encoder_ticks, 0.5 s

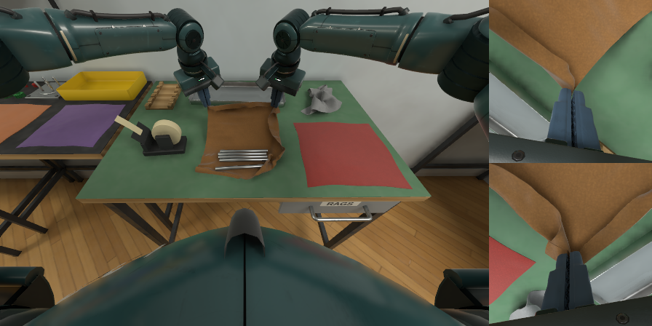R joints 104 19 -106 71 93 -73 -100, 613 -98 924, 29 0 -96, 46 88 14, 2. L joints 106 23 -108 74 94 -71 -97, 614 123 926, 31 -1 -95, -50 85 -17, 2. Torso joints 303. Base. Head 0 50. Camera 106 0 1227, 64 0 -77, 0 -100 0
3232,2265,847,2852,3107,1213,914,2,3254,2308,817,2887,3117,1241,939,2,303,0,0,2048,2049,2616

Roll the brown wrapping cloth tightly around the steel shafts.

3203,2279,799,2913,2951,1336,1013,0,3234,2314,753,2938,2972,1379,1018,5,303,0,0,2048,2050,2616
